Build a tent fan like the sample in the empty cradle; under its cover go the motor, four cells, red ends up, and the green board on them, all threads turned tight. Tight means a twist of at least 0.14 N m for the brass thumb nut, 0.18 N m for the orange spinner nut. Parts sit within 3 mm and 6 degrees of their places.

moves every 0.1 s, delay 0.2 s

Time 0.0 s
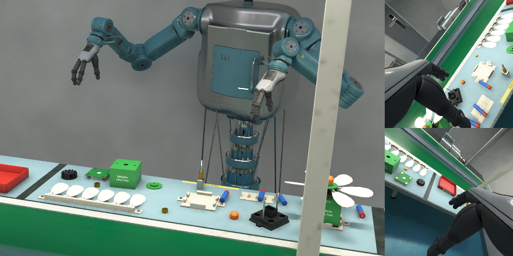C519 R407639799500600500446500416096t515488623i521606624m504606625e452629870 L564635695500600500554500584096t515512623i521394624m504394625e639623728

hold
B503500502
B512501508
B525501516
B537502524
B547503531
B555504536
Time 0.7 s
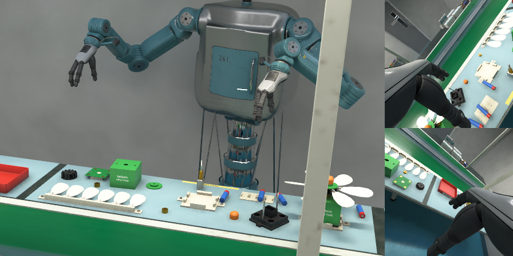C519 R404639784500600500449500414096t515488623i521606624m504606625e446629857 L565634687500600500550500586096t515512623i521394624m504394625e639623723

B561505539
B564506541
B564506542
B561505541
B557504538
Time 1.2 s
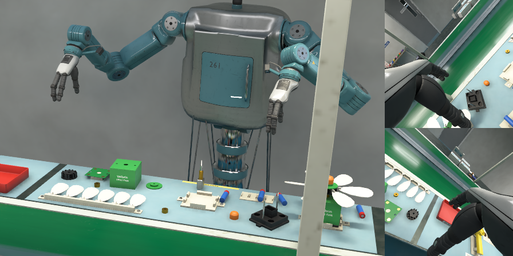C519 R398639730501600500463500407096t515488623i521606624m504606625e429629809 L572635658500600500537500593096t515512623i521394624m504394625e640623705

B551504534
B542503528
B531502521
B519501513
B508500505
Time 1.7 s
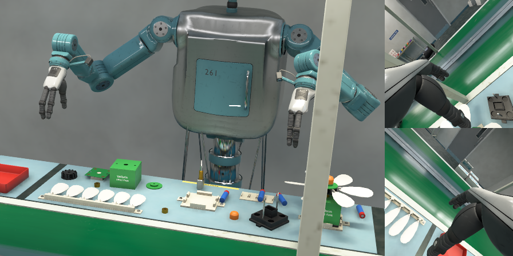C519 R399639687500600500474501403096t515488623i521606624m504606625e420629769 L581635637500600500526500597096t515512623i521394624m504394625e642623692

hold
hold
hold
hold
hold
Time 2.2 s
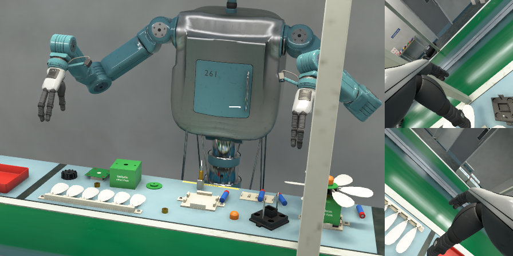C519 R399639685500600500475500403096t515488623i521606624m504606625e420629767 L581634636500600500525500597096t515512623i521394624m504394625e642623691

hold
L497509502500497500500t500498501i500502501m500503500
L493520504500492500500t500492501i500508501m500508500
L488532507500482500500t500489501i500511501m500512500
L486539509500473500500t500488500i500513500m500512500
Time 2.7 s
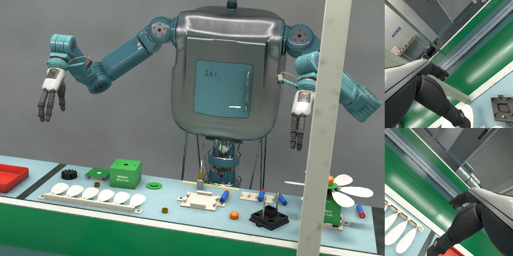C519 R399639685500600500475500403096t515488623i521606624m504606625e420629766 L580638637500600500520500598096t515509624i521398625m504397625e641625692

L485542509500468500500t500488500i500511500m500512500
L486539508500468500500t500488500i500511500m500512500
L488534507500471500500t500497500i500501500m500501500
L490529506500475499500t500488500i500507500m500503500
L489528505500477500500t500498500i500502500m500502500e490494485
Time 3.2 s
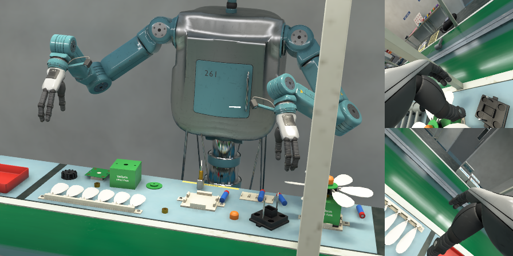C519 R399639685500600500475500403096t515488623i521606624m504606625e420629766 L573658641499600500468499595062t515492624i521415626m504414625e626639694

L489532505500477500500t500496500i500504500m500505500e504471467
L493537505500476499500i500502500m500505500e501467464
L496535505500481500500t500487498i500509499m500504499e494483479
L497528503500490501500t500501500i500501500m500501500e494498494
L498517502t500502500i500499500m500501500
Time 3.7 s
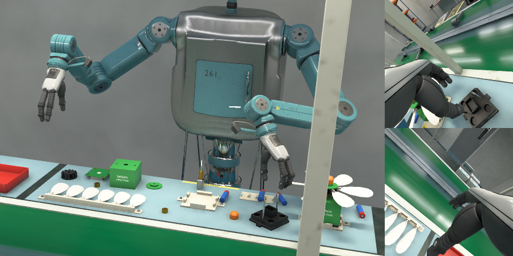C519 R399639685500600500475500403096t515488623i521606624m504606625e420629766 L569675644501600500433501575050t515485624i521421625m504419625e621631683

L499507501500500500500
L500501500
hold
hold
L500507500
L500515501
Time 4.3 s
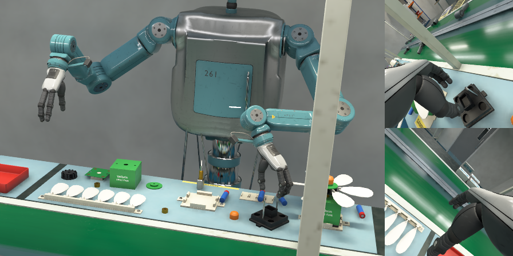C519 R399639685500600500475500403096t515488623i521606624m504606625e420629766 L568680644500600500432500573052t515486624i521420625m504420625e621632684

L500521501
L500523500
L501523500
L501522500
L500518500
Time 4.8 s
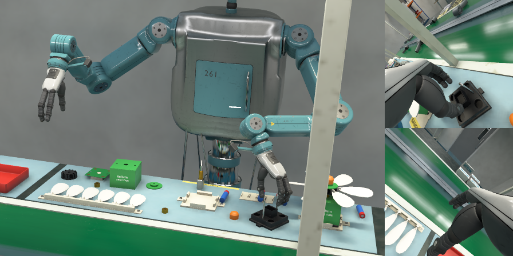C519 R399639685500600500475500403096t515488623i521606624m504606625e420629766 L568689645500600500431500573052t515486624i521420625m504420625e620635686

L499515501
L500509500
L500503500
hold
hold
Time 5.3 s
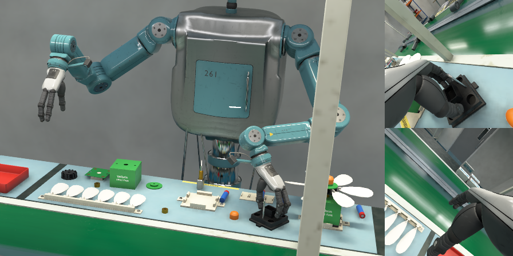C519 R399639685500600500475500403096t515488623i521606624m504606625e420629766 L568696645500600500432500573052t515486624i521420625m504420625e619637688

hold
Lt500497500i500503500m500503500
Lt500495500i500505500m500505500
Li500505500m500505500
Lt500496500i500505500m500505500
Lt500496500i500505500m500505500
Li500505500m500505500
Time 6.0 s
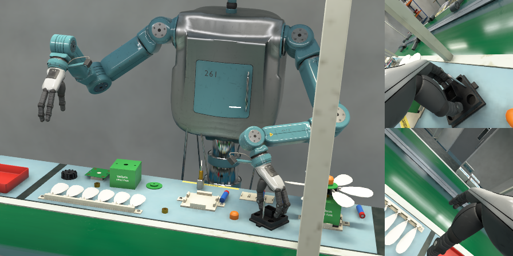C519 R399639685500600500475500403096t515488623i521606624m504606625e420629766 L568696645500600500432500573043t515482624i521425625m504425625e619637688

Lt500496500i500505500m500505500
Lt500496500i500505500m500505500
Li500505500m500499500
Lt500496499i500503499m500501499
Lt501486497i500508498m500504499
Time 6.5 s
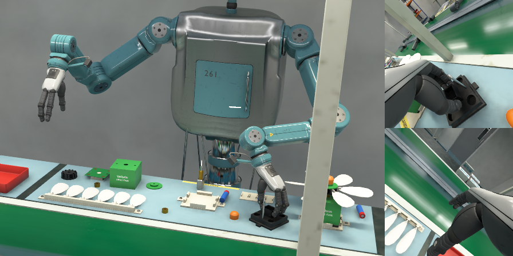C519 R399639685500600500475500403096t515488623i521606624m504606625e420629766 L568696645500600500432500573032t516479624i521432626m504431625e619637688

Lt502476493i499514495m500508497
L500499500t502475493i499516495m500508498
L500491500t502474492i499517494m500509497e502495496
L498482501500501500500i500517495
L490477505500504500500
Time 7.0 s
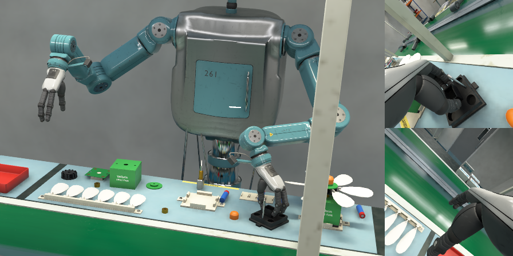C519 R399639685500600500475500403096t515488623i521606624m504606625e420629766 L568695645500600500432500573029t516476624i520432625m504432625e619636687

L481477510501509500500
L468480516501516500500
L458484521500523500500e486499492
L452489525500528500500e483499492
L450492526500531500500e481499492
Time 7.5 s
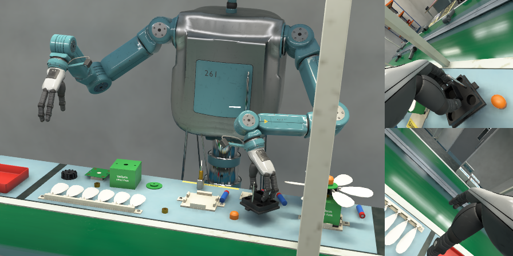C519 R399639685500600500475500403096t515488623i521606624m504606625e420629766 L556685652500600500449500586029t516476624i521432625m504432625e616635684

L449497526501532500500e480500493
L449499526500532501500e478500494
L449502526500530501500e476501495
L452505525500527500500e474501497
L460509521501520500500e475503500
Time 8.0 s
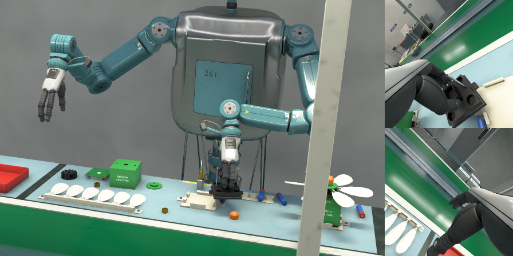C519 R399639685500600500475500403096t515488623i521606624m504606625e420629766 L530683667500600500504500600029t516476624i521432625m504432625e604635681

L469511515501512501500e480504502
L482514509500506501500
L492514504
L498510502
hold
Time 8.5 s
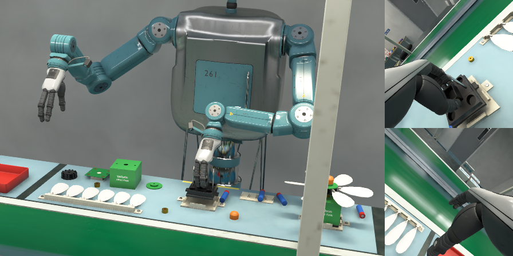C519 R399639685500600500475500403096t515488623i521606624m504606625e420629766 L517689674500600500525500597029t516476624i521432625m504432625e595637683

hold
hold
L501504499
L500509499500499499500
L500511500
L500510500499500500500
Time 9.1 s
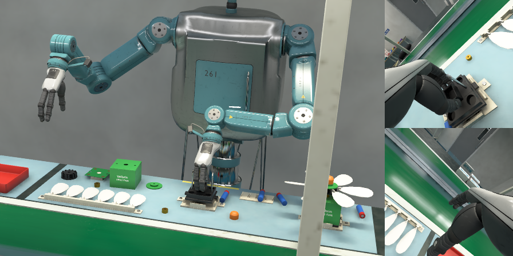C519 R399639685500600500475500403096t515488623i521606624m504606625e420629766 L517692674501600500524500597029t516476624i521432625m504432625e595638684

L501506500
hold
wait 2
L500500500
hold
Ri501500500
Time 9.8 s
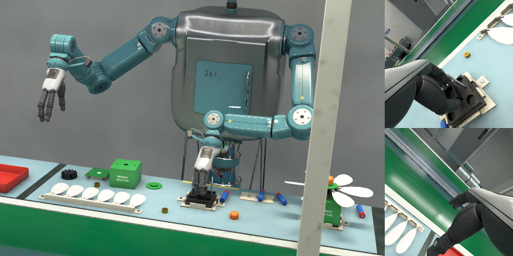C519 R399639685500600500475500403096t515488623i523605624m505606625e420629766 L517695674501600499524501597029t516476624i521432625m504432625e595639685

Ri502500500m501500500
Rm502500500
Rm502500500
Ri501500500
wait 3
R509502502t500505501i500492501m500494500 Lt501487497i499509498m500505499
R521505504500498500500t500510501i500486501m500489500 Lt500499500i500501500m500501500
R535508507500491500500t500512501i500486501m500488500 Lt500501500i500499500m500499500
R544510509500483500500t500513500i500489500m500488500 L500499500t500501500i500498500m500498500
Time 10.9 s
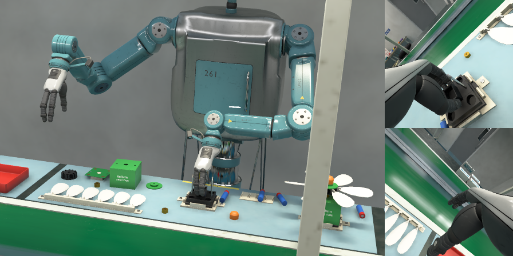C519 R403640685500600500476500403091t515493624i524597626m506601625e421631767 L517695674501600499524501597030t516477624i521432625m504431625e595639685

R550511510500476500500t500512500i500489500m500488500 L500491500t500501500i500498500m500498500
R553512510500472500500t500512500i500490500m500488500 L500480500t500502500i500498500m500497500
R553512510500469499500t500513500i500489500m500488500 L500471500t500507500i500493500m500494500e499490490
R552512510501468499500t500511500i500488500m500488500 L500467499t500505500m500494500
R550512509501467500500t500510500i500493500m500488500e504505498 L504469498
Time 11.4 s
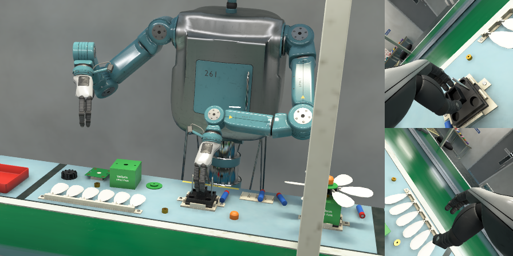C519 R429646689500600500518500402053t515512624i524579626m506582625e425635773 L517688674500600499524501597038t515481624i521428626m504427625e595637683

R548512509500467500500t500508500i500494500m500495500e504505494 L510473496501503499500
R546511509500467499500t500503500m500495500e503504492 L523475492501510500500
R546511509500467499500t500503500e503502488 L536477487500517500500
R546511508500467499500t500502499i500497499m500497499e504503483 L545479483500525500500
R545511509500467500500t501510498i500494499m500495499e506505479 L549481482501530500500
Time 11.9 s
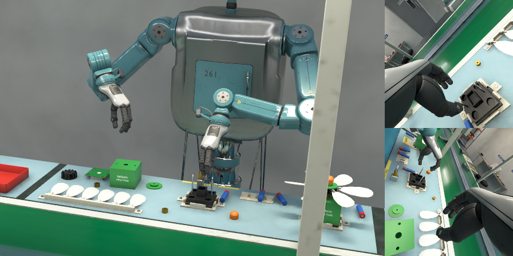C519 R454652693500600500571500429032t515522625i524570626m506570625e427637770 L526673671500600499537500593046t515484624i521423626m504423625e606629677

R545511509501467500500t500501500i501500500m501500500e509507475 L550482482501533500500
R546511509501467500500i500502501m500501501 L549482483501534500500
R547512509500467499500i500503500 L550482483501534500500
R548513509500468499500m500501500 L550483482501533500500e546451523
R550514510500468499500e517504467 L549484481501529500500e534459523
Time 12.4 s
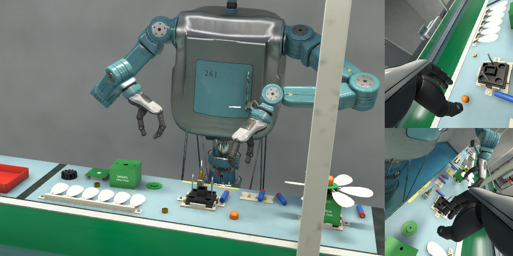C519 R479658697500600500598500482028t515525624i524569626m506569626e432641756 L551664661501600500582499557046t515484624i521423626m504423625e643605681

R552514510500469500500e518502466 L546484481501523501500e524471521
R552515510500471500500e520500465 L536488485500515501500
R551516510500474500500e526503468 L525492490500508500500
R544517509500481499500 L513496495
R536517507500489499500 L504498498500501500500
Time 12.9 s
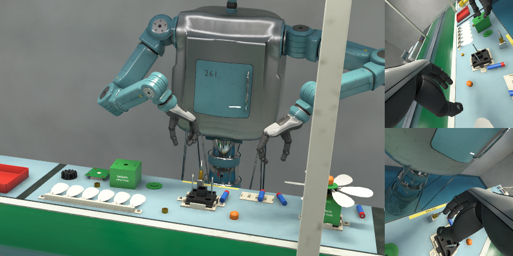C519 R506666700499600500593501536029t515525624i524569625m506569625e442642738 L571656652500600500597500525046t515484624i521423626m504423625e656591690

R523516505500495499500
R511515503 L500501501
R503510501
R500504500500500500500
R500500500
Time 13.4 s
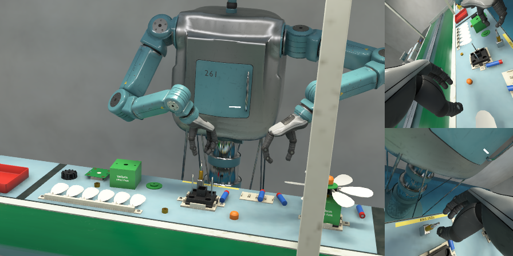C519 R517673702500600500589500546029t515525624i524569625m506569625e449645736 L572656651500600500597500524046t515484624i521423626m504423625e656591690

hold
hold
R499509500
R500519500500499500500
R500526500
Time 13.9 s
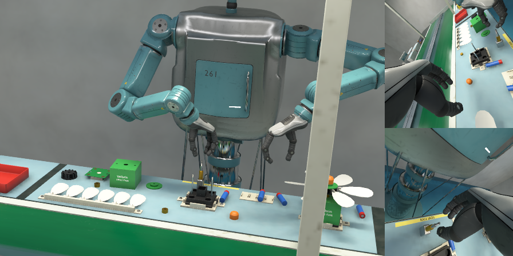C519 R517675702500600500589500546029t515525624i524569625m506569625e449646736 L572656651500600500597500524046t515484624i521423626m504423625e656591690

R500528500500499500500
R500528500500499500500
R500526500
R500522500
R500518500
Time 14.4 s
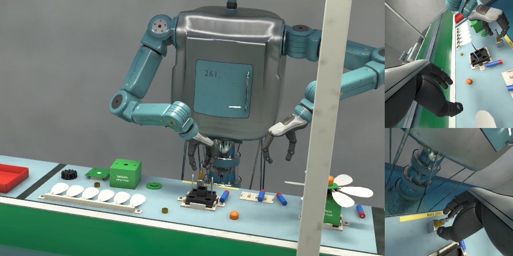C519 R517689702500600500588500548029t515525624i524569625m506569625e450647739 L572656651500600500597500524046t515484624i521423626m504423625e656591690

R500511500
hold
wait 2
Rt500505500i500496500m500495500
hold
Rt500505500i500496500m500495500
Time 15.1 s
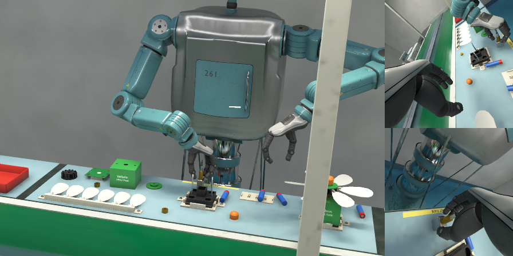C519 R517694702500600500588500548029t515525624i524569625m506569625e451648740 L572656651500600500597500524046t515484624i521423626m504423625e656591690

Rt500504500i500496500m500495500
Rt500504500i500496500m500495500
Rt500504500i500496500m500495500
Rt500504500i500496500m500495500
Rt500504500i500496500m500495500
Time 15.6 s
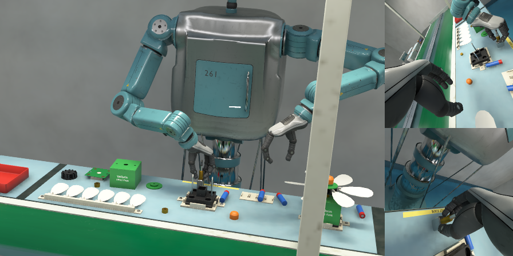C519 R517694702500600500588500548014t515532624i524562625m506561625e451648740 L572656651500600500597500524046t515484624i521423626m504423625e656591690

Rt500504500i500496500m500495500
Rt499500500m500499500
Rt500505498i499498499m500498498
Rt501511496i499496498m499496497
Rt502515495i499495498m499494497
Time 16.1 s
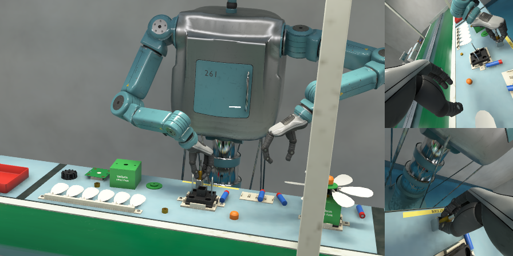C519 R517694702500600500588500548008t515534625i524558626m507556626e451648740 L572656651500600500597500524046t515484624i521423626m504423625e656591690

Ri499494498
R500495499t501510497m500496499
R500487498t500507498i498494498m500499500
R501479490i498493498
R502474479500499500500
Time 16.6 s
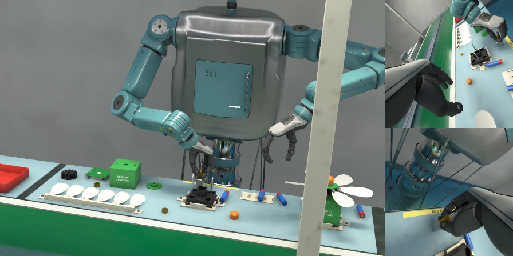C519 R517692702500600500588500548003t516538624i524559625m506553624e451648740 L572656651500600500597500524046t515484624i521423626m504423625e656591690

R502472468500498500500t501509497
R502472460501498500500t501510497i498492497m500498499
R502475458501498500500t501511496i498491497
R502480461500498500500e512480467
R502489468t501512496i498490497m500497499e505479472
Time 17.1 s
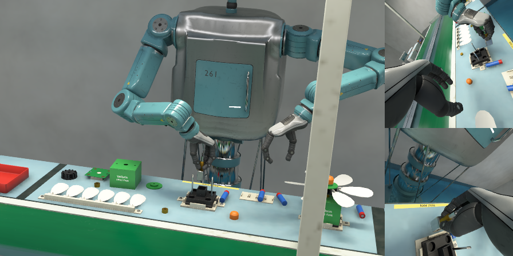C519 R517679687500600501587500550003t515538624i524559626m506553624e455641724 L572656651500600500597500524046t515484624i521423626m504423625e656591690

R501498475e501480478
R501507484e501488487
R500513493
R500512499
R500506500
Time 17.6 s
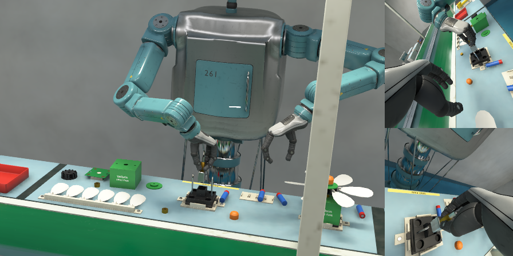C519 R517677674500600501586500551003t515538624i524559626m506553624e457634715 L572656651500600500597500524046t515484624i521423626m504423625e656591690

hold
hold
R500502499504499498500
R501504497507498496500i498489496
R501507497506499497500
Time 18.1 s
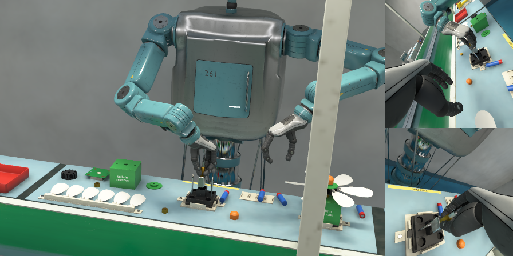C519 R517679674500600501586499551003t515538624i524559626m506553624e458634715 L572656651500600500597500524046t515484624i521423626m504423625e656591690

R501510499
R500512501
R500512501
R499509500
Rm501498500
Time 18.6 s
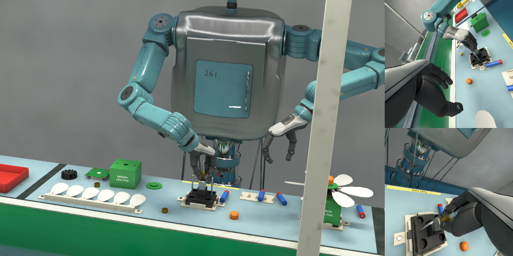C519 R518684674504600508585493552003t515538624i524559626m506553624e461634714 L572656651500600500597500524046t515484624i521423626m504423625e656591690

R500502500
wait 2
Rt500506498i499494498m500499500
Rt499500500i499500500m499500500
Rt500499500i500501500m500501500
Rt500498500i500502500m500502500
Rt500498500i500502500m500503500
Rt500497500i500502500m500504500
Rt500489500i500508499m500514500
Rt500485500i499508499m501517500
